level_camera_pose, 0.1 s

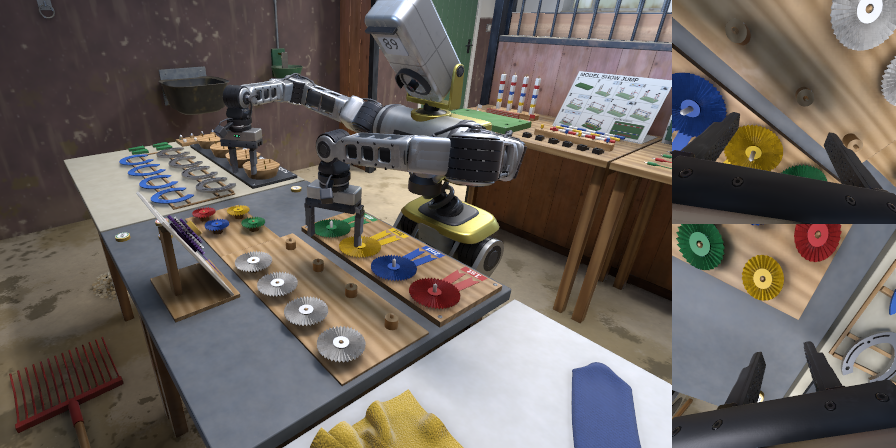R -271 417 1175, 0 100 0, -97 0 23, 48. L -4 454 834, -1 100 0, -92 -1 40, 104. Base. Camera 537, 0 45 89, 100 0 0
R432604544500600500403500523048 L499613458499600500408499540104 B500500500

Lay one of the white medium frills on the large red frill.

L500613442499600500408499540098
